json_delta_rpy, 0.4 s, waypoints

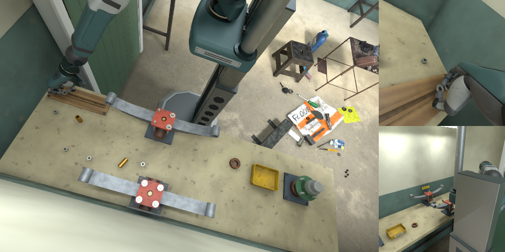R 617 393 16, 0 0 -100, 83 56 0, 8, tips 17 30 106, 18 62 108, 7 44 67. Base. Camera 112 741 866, -9 -41 -91, -95 -24 21

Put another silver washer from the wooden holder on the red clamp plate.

{"arm": {"position": {"x": -0.2, "y": 0.5, "z": 6.9}, "rotation": {"roll": 0.0, "pitch": 0.1, "yaw": 0.0}, "grip": 0.06, "thumb": {"thumb_x": 0.1, "thumb_y": 1.0, "thumb_z": -1.0}, "index": {"index_x": 0.0, "index_y": -3.0, "index_z": -1.0}, "middle": {"middle_x": 0.0, "middle_y": 1.0, "middle_z": -1.6}}, "base": {"forward": -0.1, "left": 0.0, "turn_left": 0.0}}
